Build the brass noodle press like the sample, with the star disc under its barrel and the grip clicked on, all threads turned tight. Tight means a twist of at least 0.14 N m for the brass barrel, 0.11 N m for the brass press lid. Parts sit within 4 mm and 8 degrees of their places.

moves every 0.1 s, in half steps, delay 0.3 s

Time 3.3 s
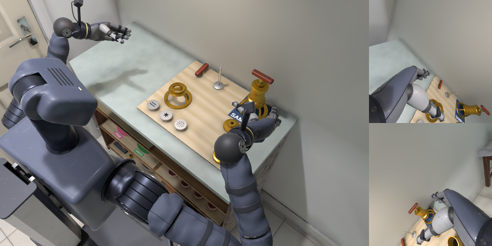C554 R555668385497536593597522494096t515488623i521606624m504606625r487607622l472604602e547698283 L446685491592533480492465407096t515512623i521394624m504394625r487393622l472396602e364728447

hold
B502500495
B505500482
B510500463
R504502500 L506502500 B515499447
R505502498 B518499438
L506500500 B519499435
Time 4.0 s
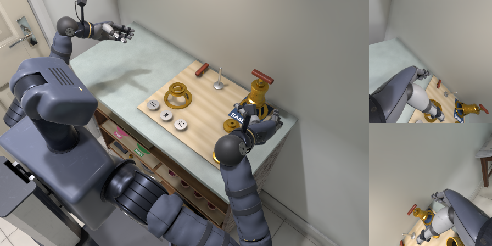C554 R556667383499536593597522492096t515488623i521606624m504606625r487607622l472604602e547698282 L449685491592533479491465407096t515512623i521394624m504394625r487393622l472396602e367728448

R501500498 B519499437
B517499443
B513499456
B508500473
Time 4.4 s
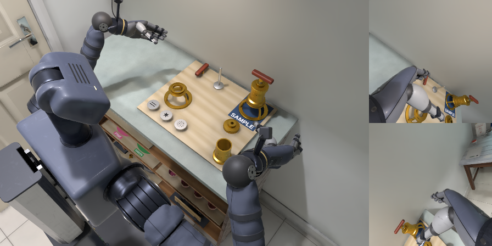C554 R568668362518536592594522473096t515488623i521606624m504606625r487607622l472604602e539699267 L485686489586533461472465410096t515512623i521394624m504394625r487393622l472396602e391728462

R496498500 L494498500
R494498504
L493500501
hold
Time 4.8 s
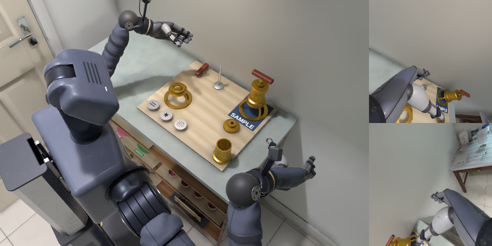C554 R573668349528536589590522463096t515488623i521606624m504606625r487607622l472604602e532699256 L504686485581533451463465414096t515512623i521394624m504394625r487393622l472396602e412728469

hold
R503500499
hold
hold
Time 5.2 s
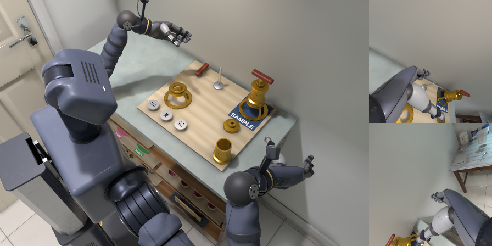C554 R572668349528536589590522463096t515488623i521606624m504606625r487607622l472604602e532698256 L503686485581533451463465414096t515512623i521394624m504394625r487393622l472396602e411728469

hold
hold
hold
Lr500504501
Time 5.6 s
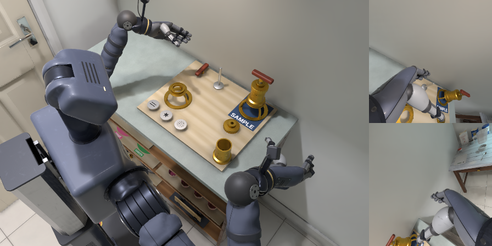C554 R572667349528536589590522463096t515488623i521606624m504606625r487607622l472604602e532698256 L503686485581533451463465414096t515512623i521394624m504394625r487393622l472396602e411728469

Li501500500m501500500r500524499l501512505
Li502500500m502500500r501557481l504543504
Li502500500r502558455l507562480
Lr503536451l505548456
Lr501510470l502520458
Lr501501490l500502479
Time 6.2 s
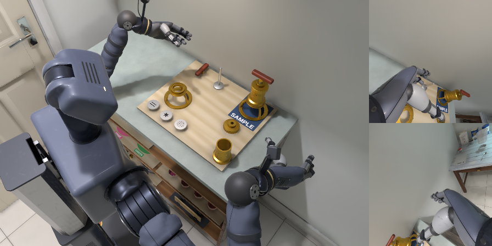C554 R572667349528536589590522463096t515488623i521606624m504606625r487607622l472604602e532698256 L503686485581533451463465414096t515512623i522395624m505394625r487425619l473414609e411728469

Lr500500494l501500494
L499500497501500503500t500495501i500509501m500506500r500499495l501499496
L495504487502498505500t500488501i500515501m500512500
L489508474505496513500t500488501m500512500
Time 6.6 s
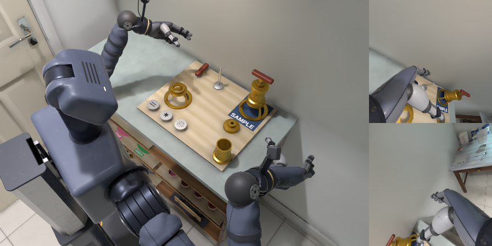C554 R572668349528536589590522463096t515488623i521606624m504606625r487607622l472604602e532698256 L503686485581533451463465414096t515512623i523394624m506394625r490461571l478462563e411728469

L483516458509494521500t500494500i501504500m500505500
L479520446510494528500t500496500i501501500m500505500
L475526440511494531500t500495500i500503500m500502500
L475530440512492533500t500499500i500501500m500501500e484458528
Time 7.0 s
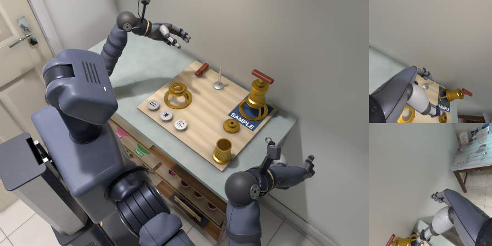C554 R572668349528536589590522463096t515488623i521606624m504606625r487607622l472604602e532698256 L502687483580538453466465413080t515502624i523408625m506405625r490460566l479461560e410727470

L477534441514492534500t500499500m500501500e478440536
L478536443514492534500e486430540
L478542443512494533500e504436532
L479544446512494533500e521446526
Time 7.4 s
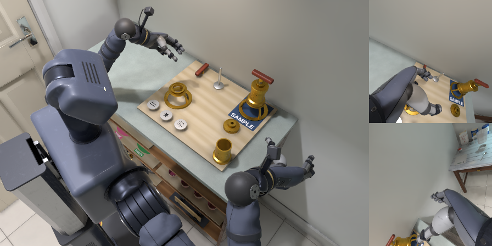C554 R572668349528536589590522463096t515488623i521606624m504606625r487607622l472604602e532698256 L498692472573555460476466409072t515497624i524410625m506408625r490460566l479461559e407721474

L483544452510494532500e537456520
L486542455511494531500e538444523
L487546458512494529500e536422524
L488548462511494531500e535408525
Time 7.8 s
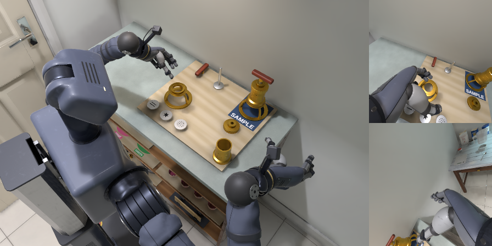C554 R572668349528536589590522463096t515488623i521606624m504606625r487607622l472604602e532698256 L492703459557577472492472404072t515497624i524410625m506409625r490460566l479461559e408707481

L487554464508494532500e548408514
L489560465510492532500e568416504
L492566468512492533500e580430497
L494568474513492536500e587450489
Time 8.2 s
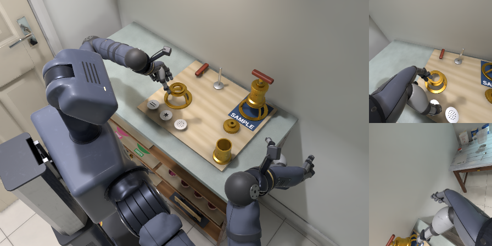C554 R572667349528536589590522463096t515488623i521606624m504606625r487607622l472604602e532698256 L488713450540590482502480402072t515497624i524410625m506409625r490460566l479461559e416692486

L495568481512492533500e587466480
L497566486513492531500e582482476
L499558491509494525500e565490475
L500548494505498515500e542490483
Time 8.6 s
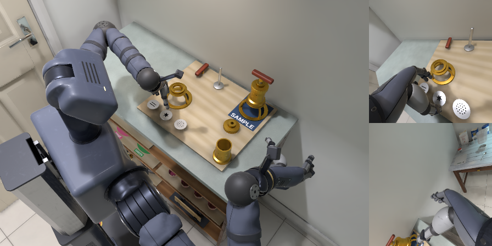C554 R572668349528536589590522463096t515488623i521606624m504606625r487607622l472604602e532698256 L485727444518598492512490401072t515497624i524410625m506409625r490460566l479461559e432678485

L499530497501500507500e522490490
hold
hold
L500500500
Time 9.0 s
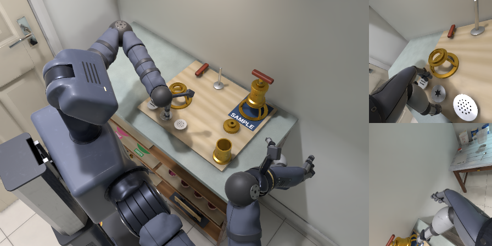C554 R572668349528536589590522463096t515488623i521606624m504606625r487607622l472604602e532698256 L485739442501600500517500401072t515497624i524410625m506409625r490460566l479461559e446674481

Lt500499500
L500508500t500495500i500505500m501505500
L502518501e505498498
L503524499t500498500i500501500m500501500e510494496
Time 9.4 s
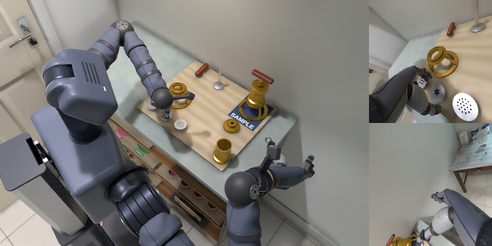C554 R572668349528536589590522463096t515488623i521606624m504606625r487607622l472604602e532698256 L484741442500600500517500401072t515497624i524410625m506409625r490460566l479461559e447674480

L503524499t500491500i500503500m500504500r500500499l500500499e510496496
L500520500t500499500i500501500m500501500r500501500l500500501e509498495
L499514502m500501500r500500501l500500501
L500508500r500500501
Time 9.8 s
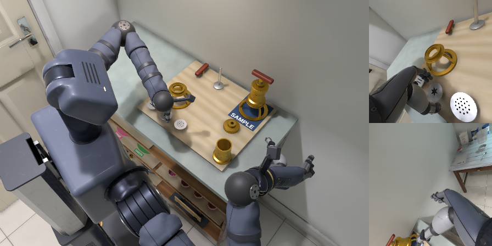C554 R572668349528536589590522463096t515488623i521606624m504606625r487607622l472604602e532698256 L485745442500600500517500401064t515493624i524413625m506413625r490460566l479461559e448673480

hold
hold
Lt500499500i500501500m500501500
Lt500495500i500505500m500505500
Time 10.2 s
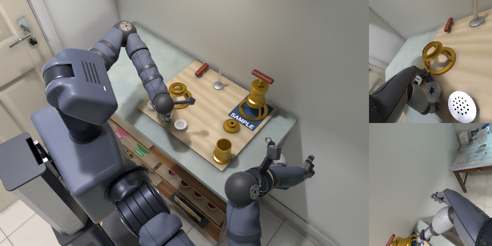C554 R572668349528536589590522463096t515488623i521606624m504606625r487607622l472604602e532698256 L485747442500600500517500401061t515491624i524415625m506414625r490460566l479461560e449674479

hold
Lt500495500i500505500m500505500
Lt500496500i500505500m500505500
Lt500496500i500505500m500505500
Lt500501500i500505500m500501500
Lt500498500i500501500m500501500l500500499
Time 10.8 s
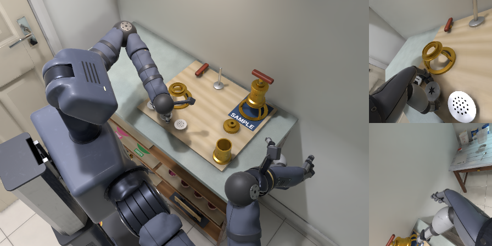C554 R572668349528536589590522463096t515488623i521606624m504606625r487607622l472604602e532698256 L485747442500600500517500401053t515487624i524419625m506419625r490460566l479461560e449674479

Lt500493499i500501499m500503499r500500498l500500498
L500498500r500500497l501500497
L500496500i499503499r500500497e503484499
L500484500m500504499r500500497l501499497e503466499
L500470500500502500500r500500497e498462499
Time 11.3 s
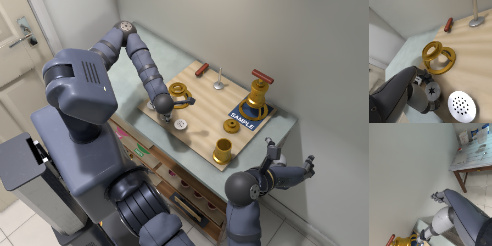C554 R572668349528536589590522463096t515488623i521606624m504606625r487607622l472604602e532698256 L485747442500600500517500401048t515486624i524423625m506422625r490460566l478461559e449674479

L502450505500506500500i500503500l500500498e490444498
L504432512500510500500r500499498l500499498e480424496
L511420526500514500500e460426503
L519418543500516500500e444444509
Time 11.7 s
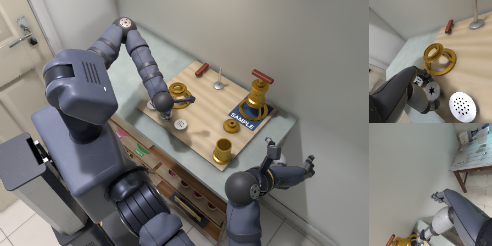C554 R572667349528536589590522463096t515488623i521606624m504606625r487607622l472604602e532698256 L485744442500600500516500401047t515485624i523423625m506422625r490460562l479460556e449668479

L528434562500518500500r500499499e436464514
L535454576500518500500e440480514
L538482581500516500500e451498514
L537506578500516500500e465510511
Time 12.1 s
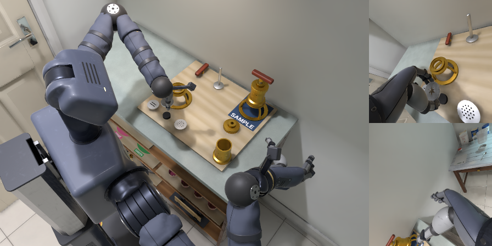C554 R572668349528536589590522463096t515488623i521606624m504606625r487607622l472604602e532698256 L487728447500600500507500400047t515485624i524424625m506422625r490459560l479459554e441654480

L527524559500512500500
L517532533503506499500
L505528513503502499500
hold
